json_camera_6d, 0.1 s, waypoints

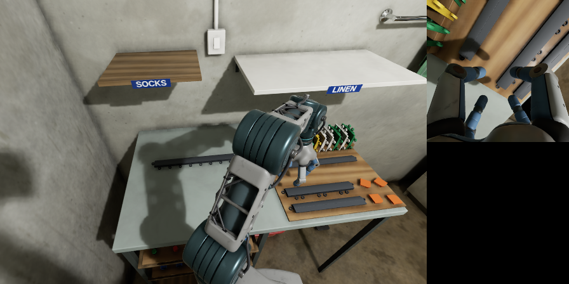R 296 114 744, 8 75 66, -1 66 -75, 71, tips 0 -45 158, 45 0 158, 0 45 158, -45 0 157. Base. Camera 1495, 0 -74 -67
{"arm": {"position": [0.296, 0.114, 0.744], "rotation": [0.997, -0.054, -0.062, -0.011, 0.658, -0.753], "gripper": 0.071, "thumb": [0.000, -0.045, 0.158], "index": [0.045, 0.000, 0.158], "middle": [0.000, 0.045, 0.158], "ring": [-0.045, 0.000, 0.157]}, "base": [0.000, 0.000, 0.000]}

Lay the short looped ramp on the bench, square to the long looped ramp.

{"arm": {"position": [0.369, 0.123, 0.731], "rotation": [0.913, 0.236, -0.333, -0.407, 0.591, -0.696], "gripper": 0.072, "thumb": [0.000, -0.046, 0.157], "index": [0.046, 0.000, 0.157], "middle": [0.000, 0.045, 0.157], "ring": [-0.044, 0.000, 0.158]}, "base": [0.000, 0.000, 0.000]}
